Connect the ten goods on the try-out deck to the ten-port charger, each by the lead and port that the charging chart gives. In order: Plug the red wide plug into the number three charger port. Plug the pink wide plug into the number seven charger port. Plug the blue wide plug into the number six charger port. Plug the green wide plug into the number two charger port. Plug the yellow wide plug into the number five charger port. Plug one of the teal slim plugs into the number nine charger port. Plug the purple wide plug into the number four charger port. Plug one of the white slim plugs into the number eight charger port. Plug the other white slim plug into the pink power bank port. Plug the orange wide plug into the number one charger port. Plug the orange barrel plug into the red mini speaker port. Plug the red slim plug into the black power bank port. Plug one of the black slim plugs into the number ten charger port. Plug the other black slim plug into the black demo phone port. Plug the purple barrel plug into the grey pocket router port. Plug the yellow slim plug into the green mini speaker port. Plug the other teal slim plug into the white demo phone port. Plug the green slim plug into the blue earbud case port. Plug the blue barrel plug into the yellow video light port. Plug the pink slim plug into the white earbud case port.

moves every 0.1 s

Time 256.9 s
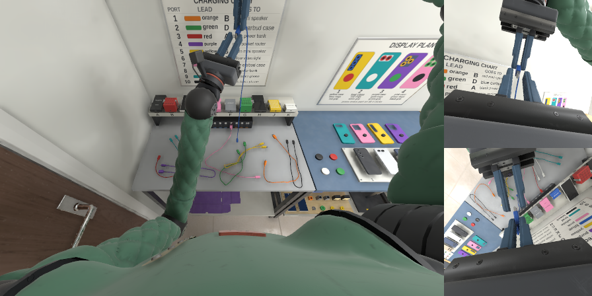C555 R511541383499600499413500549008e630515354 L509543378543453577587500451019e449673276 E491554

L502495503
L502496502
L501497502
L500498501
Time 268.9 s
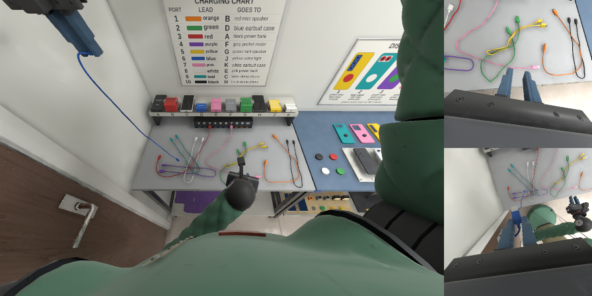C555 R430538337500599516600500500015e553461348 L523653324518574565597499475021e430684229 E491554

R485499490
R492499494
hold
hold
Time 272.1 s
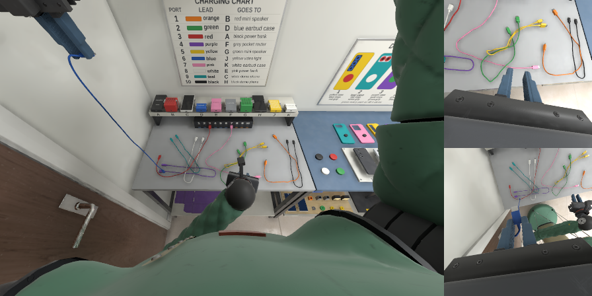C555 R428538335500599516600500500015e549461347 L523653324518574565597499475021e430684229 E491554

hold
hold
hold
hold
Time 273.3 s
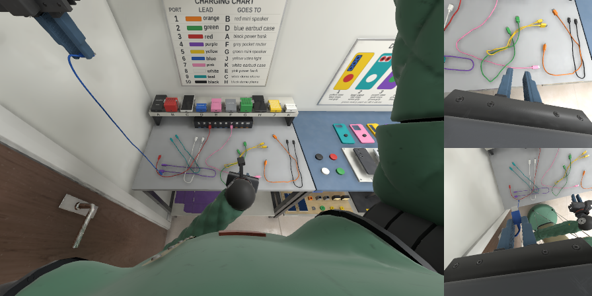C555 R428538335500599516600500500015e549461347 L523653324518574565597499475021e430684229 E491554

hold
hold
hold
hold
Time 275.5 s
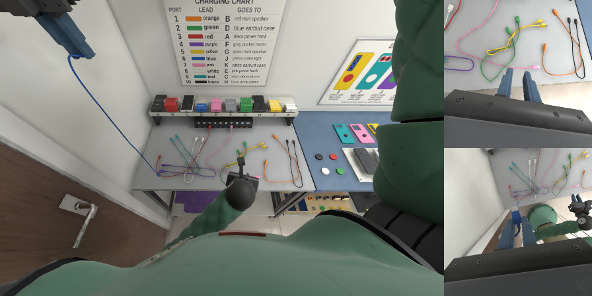C555 R428538335500599516600500500015e549461347 L523653324518574565597499475021e430684229 E491554

hold
hold
hold
hold
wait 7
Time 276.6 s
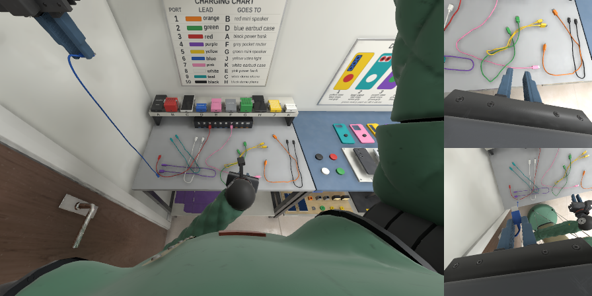C555 R428538335500599516600500500015e549461347 L523653324518574565597499475021e430684229 E491554

R508515498
R517532498e509511510
R526541499
R533540500 L501499500
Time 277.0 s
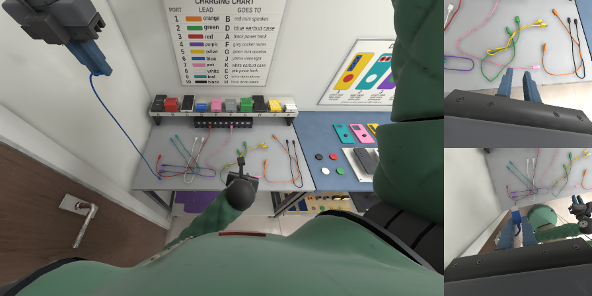C555 R434549335500599517600500500015e553464350 L523653324518574565597499475021e430684229 E491554

R539540501
R541537501e529515511
R542538501e531515510
R541537502e531517510
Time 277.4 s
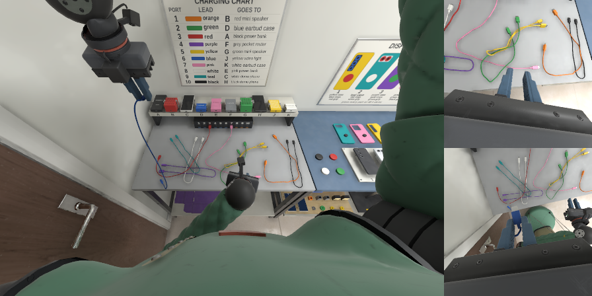C555 R450567336500599517600500501015e565470354 L523653324518574565597499475021e430684229 E491554

R539536503e529519510
R539538504501500500500
R538539505
R536539507502500500500
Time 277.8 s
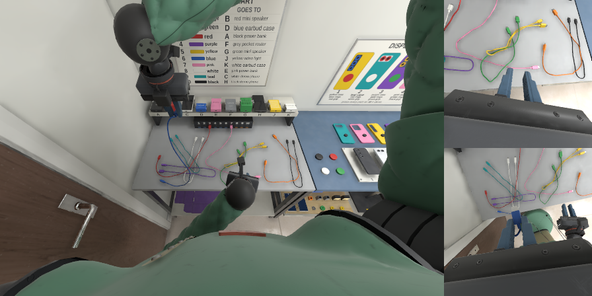C555 R467583339499599517600500501015e577477358 L523653324518574565597499475021e430684229 E491554

R535540510503500499500e522520508
R533541513504500499500e519520508
R528540517504500500500e517523509
R526541521505500500500e517526510
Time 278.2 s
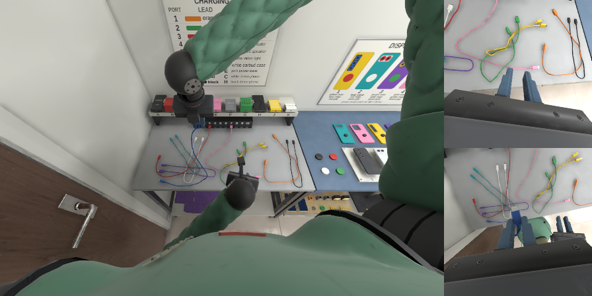C555 R481601345500598522600500501015e586485361 L523653324518574565597499475021e429684229 E491554

R524541523505500500500e515527510
R522540526505500500500e512528509
R520540529506500500500
R518540531506500500500e517543512
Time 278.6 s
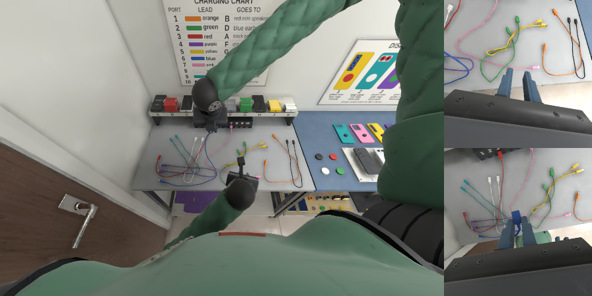C555 R490619357500596529600500501015e591496365 L523653324518574565597499475021e429684229 E491554

R516539533506500500500e526555513
R516540535506500500500e531566511
R515539536506500500500e527559507
R513537536506500500500e524558503
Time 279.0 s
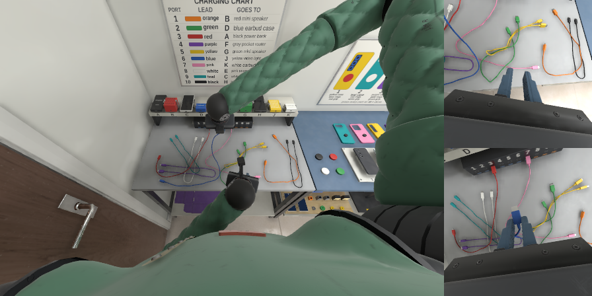C555 R497637372500593536600500501015e603520369 L523653324518574565597499475021e429684229 E491554

R510536536506500500500e517550502
R509538537506500500500e515549501
R508537537505500500500e512546500
R508539536504500500500
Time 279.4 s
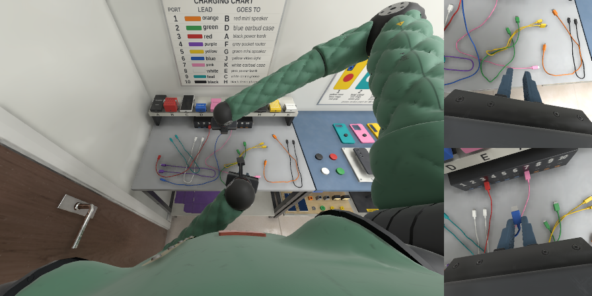C555 R502654387500591542600500501015e610540370 L522653324518574565597499475021e429684228 E491554

R507539537
R505539535502500501500e495527502
R503539533502500500500e493527503
R501536530502500500500e496539500
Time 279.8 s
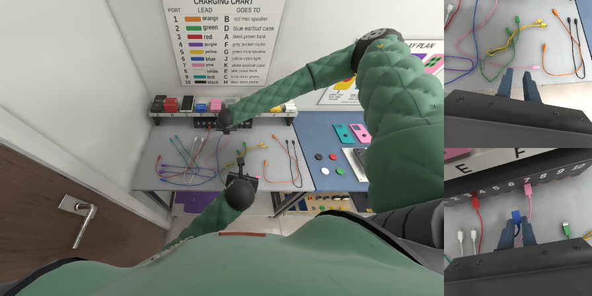C555 R505672403500589545600500501015e608552370 L522653324518574565597499475021e429684228 E491554

R500528525e500536498
R500518519
R498506510
hold
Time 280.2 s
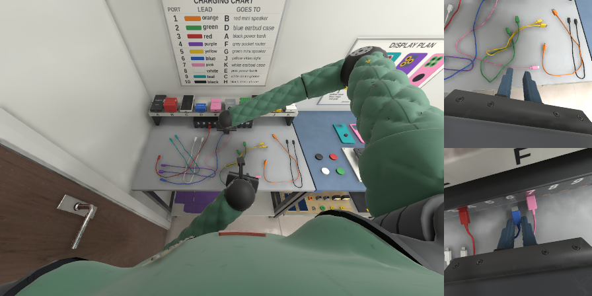C555 R505681411500589546600500501015e608562370 L522653324518574565597499475021e429684228 E491554

R498498499
hold
hold
hold
hold
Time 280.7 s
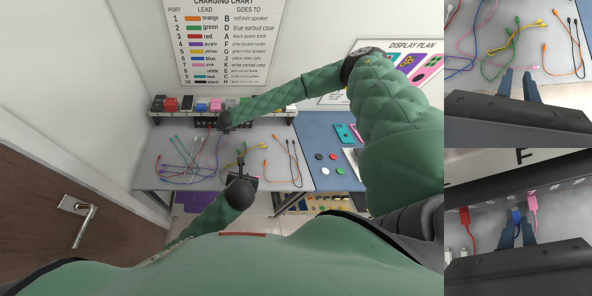C555 R505681411500589546600500501015e608562370 L522653324518574565597499475021e429684228 E491554

R498498499
hold
hold
hold
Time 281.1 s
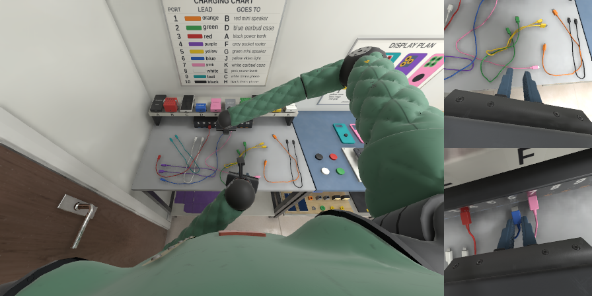C555 R504681411500589546600500501015e608562370 L522653324518574565597499475021e429684228 E491554

R500498504
R500498508
R500498508
R499498506
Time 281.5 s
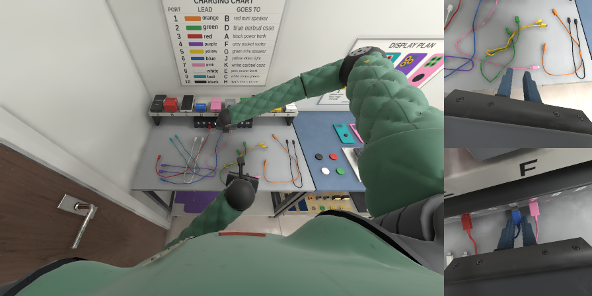C555 R505681414500589546600500501015e608562370 L522653324518574565597499475021e429684228 E491554

hold
R499499502
hold
hold
R499499504
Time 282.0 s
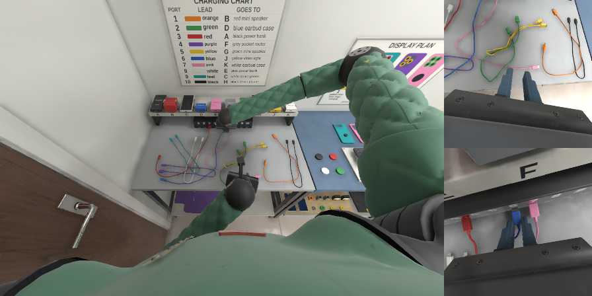C555 R504681415500589545600500500015e607562370 L522653324518574565597499475021e429684229 E491554

R499499507
R499499509e495499502
R499499509
R499499508
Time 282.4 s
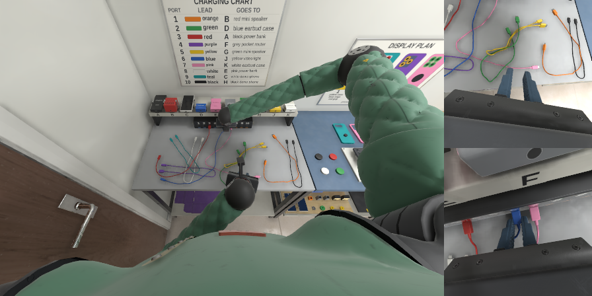C555 R504681417500589545600500500015e606561371 L522653324518574565597499475021e429684229 E491554

R499499505
R499499502
R499499499
R499499498
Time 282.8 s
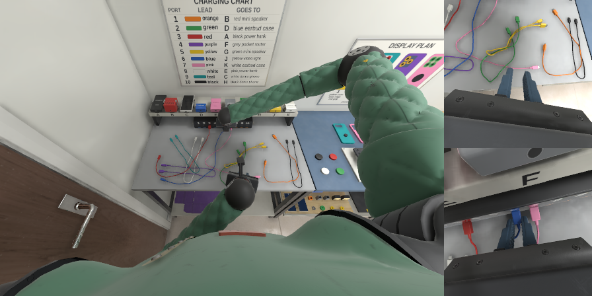C555 R504681416500589546600500500015e607562370 L522653324518574565597499475021e429684229 E491554

hold
hold
R499498498500500500510
hold
hold
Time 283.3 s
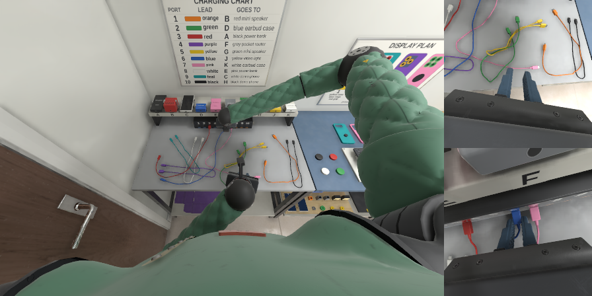C555 R504681416500589546600500500015e607562370 L522653324518574565597499475021e429684228 E491554

hold
hold
hold
hold
hold
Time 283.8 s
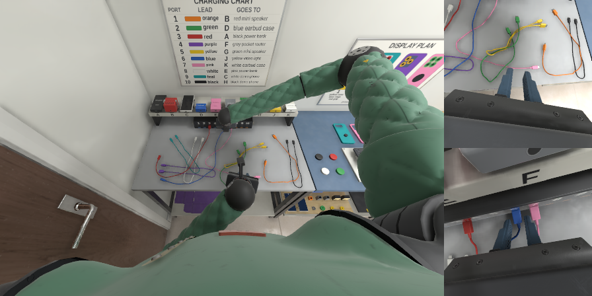C555 R504681416500589546600500500025e607562370 L522653324518574565597499475021e429684228 E491554

R500497498
R500487488
R500475475e507489498
R502471461e512487496
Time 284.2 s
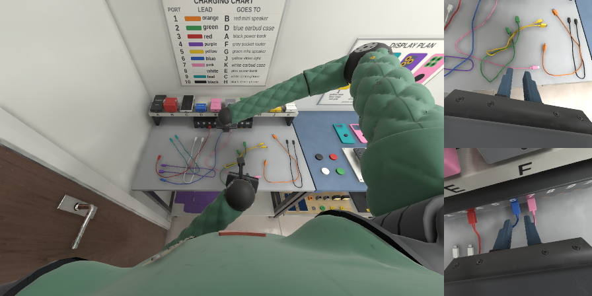C555 R505674409500589546600500500025e609559369 L522653324518574565597499475021e429684228 E491554

R509473452e518488493
R526484454e530495486
R543494463500500500500e544497478
R552501471
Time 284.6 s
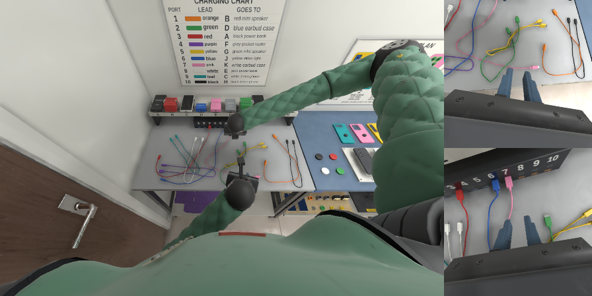C555 R518669392499589546600500501025e623555364 L523653324518574565597499475021e429684229 E491554

R551505475501500500500e555515465
R537512482e539521472
R525517488e523517482
R509511495
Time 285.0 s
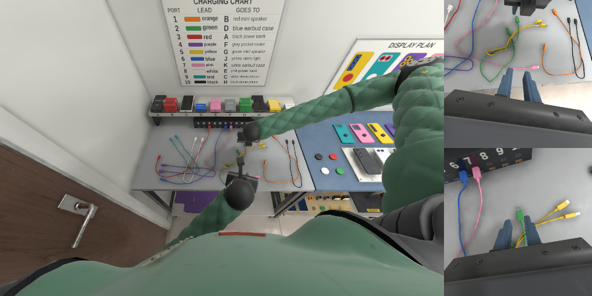C555 R532675386499588547600500501025e639561353 L522653324518574565597499475021e428684229 E491554

R502503498
hold
hold
hold
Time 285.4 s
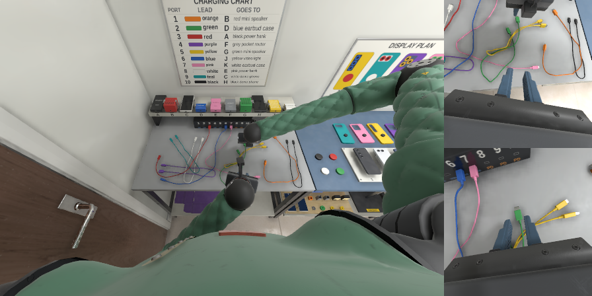C555 R533675386500588547600500501025e640562352 L522653324518574565597499475021e428684229 E491554

hold
R499508503
R499516506500499500500
R499519506
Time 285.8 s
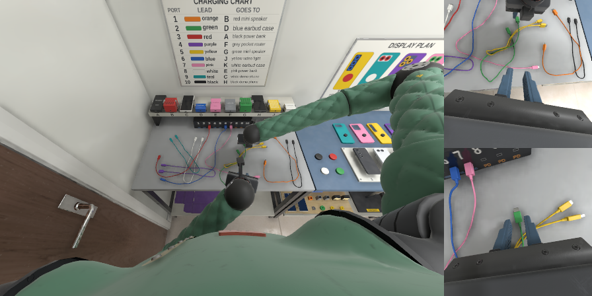C555 R532680387499588547600500501025e639564352 L522653324518574565597499475021e428684229 E491554

R500516503501499500500e494509503
R500513500e495506503
R500509498
R500504499
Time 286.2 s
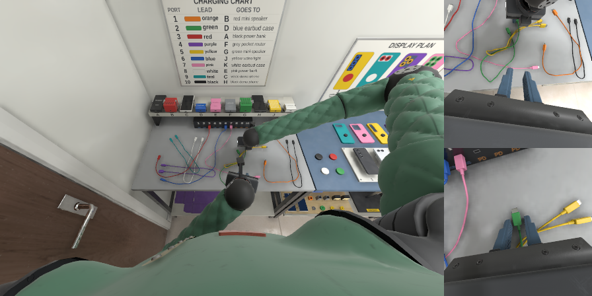C555 R533685388499588547600500502025e638567353 L522653324518574565597499475021e428684229 E491554

hold
hold
R499498499500500499475
hold
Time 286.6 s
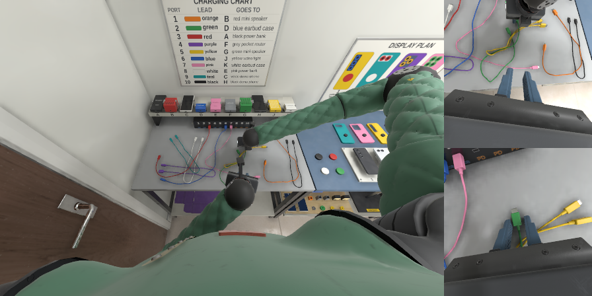C555 R533686388499588547600500502020e637567353 L522653324518574565597499475021e428684229 E491554

hold
hold
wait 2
R499484499
R498469499
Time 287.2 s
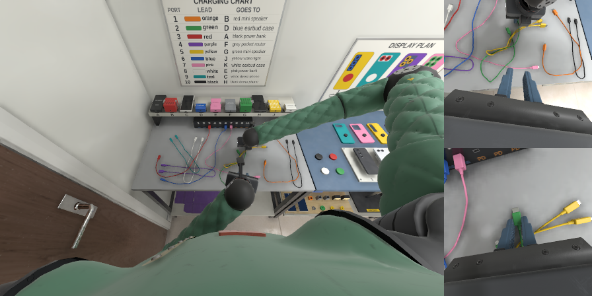C555 R533683388499588547600500502015e638566353 L522653324518574565597499475021e428684228 E491554

R493461499e505479500
R487463498e495480506
R475469499e485485513
R465478498e475496518
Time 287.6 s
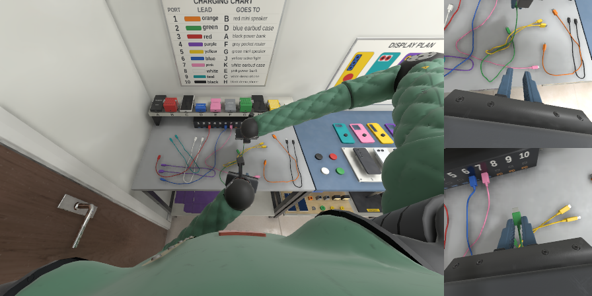C555 R527669388499588547600500502015e636559355 L522653324518574565597499475021e428684229 E491554

R459484497500501500500e467499522
R459487496e467501521
R460485495e466501519
R460486494e464500519
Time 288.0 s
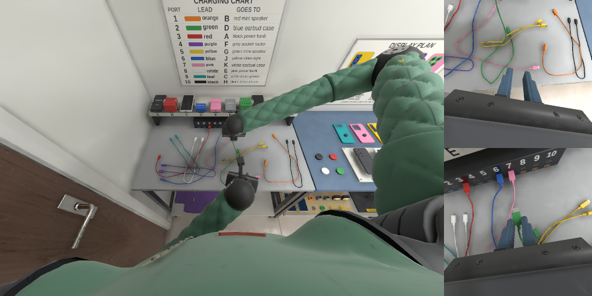C555 R511663386500588547600500501015e623558363 L522653324518574565597499475021e429684228 E491554

R459486494e462498519
R460487494
R465487495500501500500
R472490496
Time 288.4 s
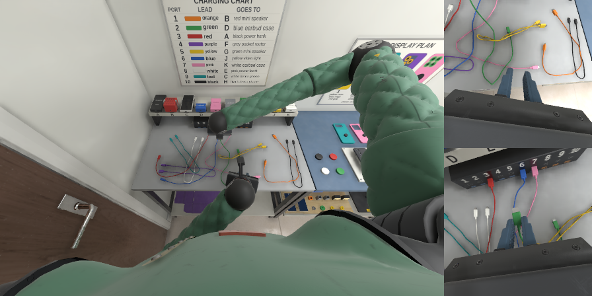C555 R495658385500588547600500500015e608558370 L522653324518574565597499475021e429684229 E491554

R483494497
hold
R500498499
Re499496501
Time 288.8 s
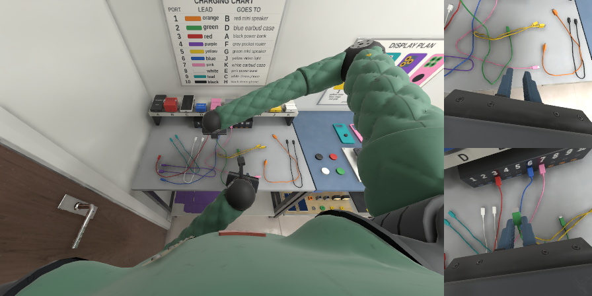C555 R491657384500588547600500500015e605558371 L523653324518574565597499475021e429684229 E491554

hold
hold
hold
R497496499495511501500
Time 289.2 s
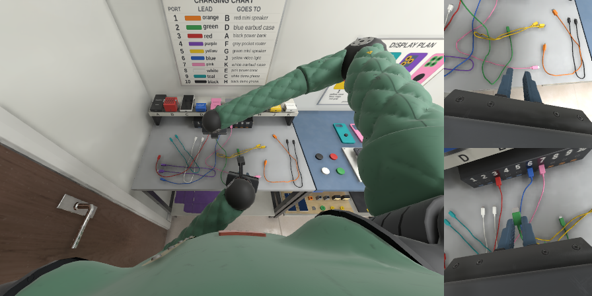C555 R491656384500588547600500500015e604557372 L522652324518574565597499475021e429684229 E491554

R494494499490523501500
R493493499487528502500e488511503
R493493499487528503500e491510502
R494493499488527505500e497510500
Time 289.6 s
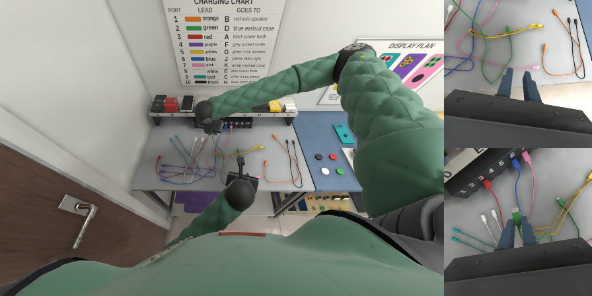C555 R488655384511595529593500464015e600561373 L522653324518574565597499475021e429684228 E491554

R494494498490525505500e500512499
R497494499494515503500e500508499
R499498499498505501500e498504500
hold
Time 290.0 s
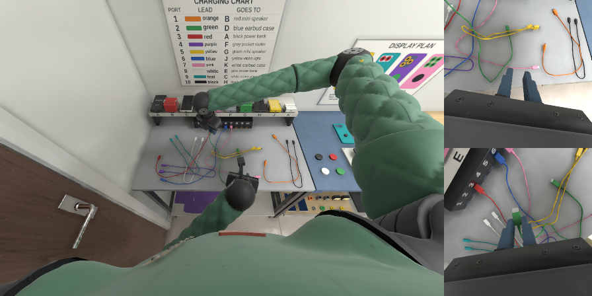C555 R487653384512598517582500443015e600563372 L523653324518574565597499475021e429684228 E491554

hold
hold
hold
R502483495
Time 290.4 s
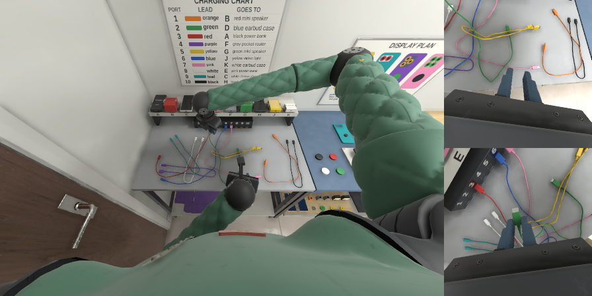C555 R487653384512598517582500443015e600563372 L523653324518574565597499475021e429684228 E491554

R506468491
R508458489e514480497
R508457488500498500500e513477497
R507456489500496500500e511475497
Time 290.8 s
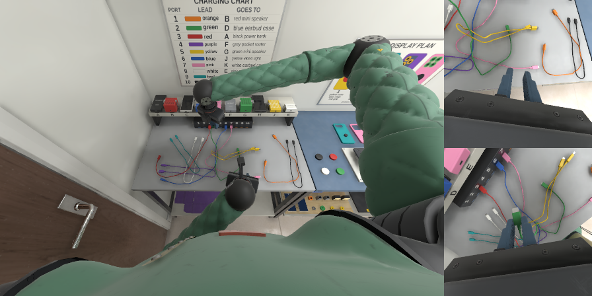C555 R491635380511598518584501445015e606555371 L522652324518574565597499475021e429684228 E491554

R507456490500495499500 Le500500505
R507456491499494499500
R506455491499493500500
R506458491500493500500
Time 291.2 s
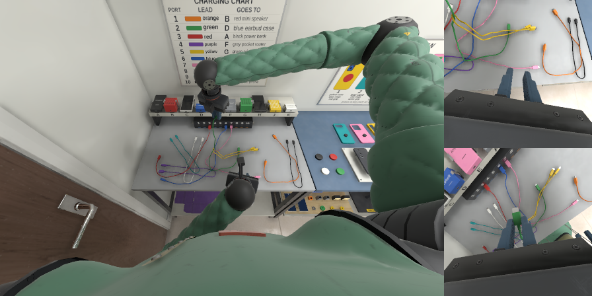C555 R494617376509598518588500453015e611544369 L522653324518574565597499475021e429684229 E491554

R506454493500492500500
R505455494500491499500
R504455495500491499500
R503455496500491500500e508479493
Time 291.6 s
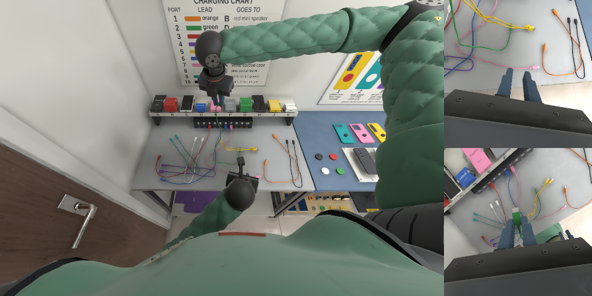C555 R496599374507598520594500465015e616535366 L522653324518574565597499475021e428684229 E491554

R502455497500491500500e508479493
R502453498500490500500e508477492
R502453499500490500500
R502453499500491500500
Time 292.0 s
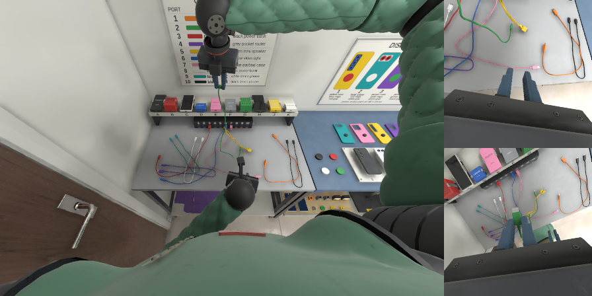C555 R498579374504598521598501479015e620525363 L522653324518574565597499475021e429684229 E491554

R501455499500492499500
R501454499500492499500
R501455498500492500500e504482493
R502455498500492500500
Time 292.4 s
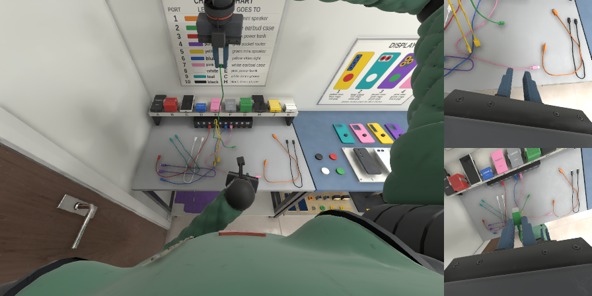C555 R499560374502598521600500491015e622517360 L522653324518574565597499475021e429684229 E491554

R502454498500493500500
R501454499500494500500
R501454499500495500500
R501455499500496500500e499482494
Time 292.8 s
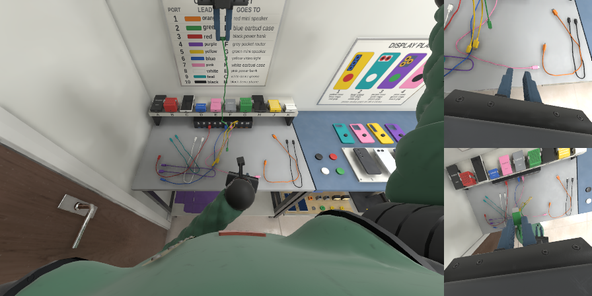C555 R500541374500598521600500499015e622510357 L522653324518574565597499475021e428684229 E491554

R501456499
R501462498
R501470498
R500483498500500499500
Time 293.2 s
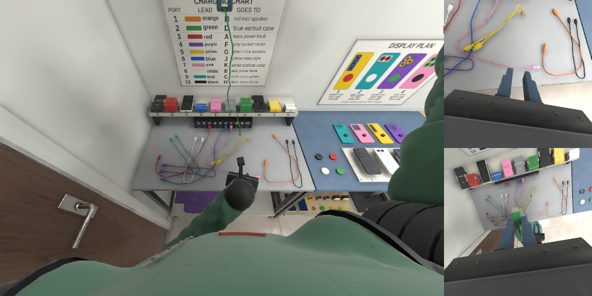C555 R501527374500598521600500500015e622503355 L522653324518574565597499475021e428684229 E491554

hold
R499499499
hold
hold
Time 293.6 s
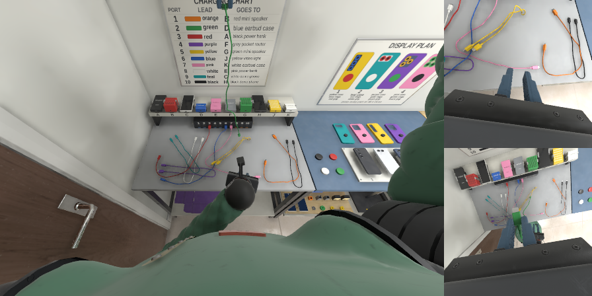C555 R501527374500598521600500500015e621502355 L522653324518574565597499475021e428684229 E491554

hold
hold
hold
hold
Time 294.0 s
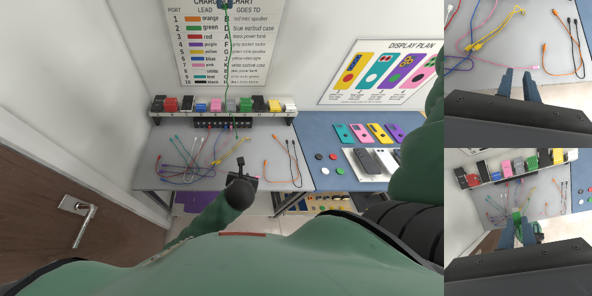C555 R501527374500598521600500500015e621502355 L522653324518574565597499475021e428684229 E491554

hold
hold
hold
hold
